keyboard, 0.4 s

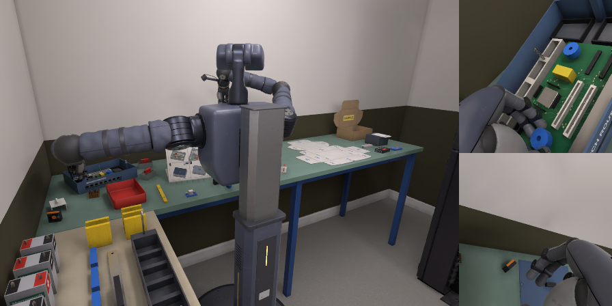R -46 219 1503, -1 100 0, 1 0 100, 29, tips 15 25 124, 24 69 125, 7 69 125, -10 40 66, -21 39 60. L -685 507 1135, 0 100 -1, 32 -1 -95, 17, tips 15 -31 124, 24 -64 126, 6 -63 125, -9 -40 62, -21 -40 57. Base. Camera 547, 0 31 95, 100 -1 0

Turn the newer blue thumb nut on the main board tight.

L> w1 e33 x15 thumb 0 -1 0 ring 0 0 -2 little -1 0 -2
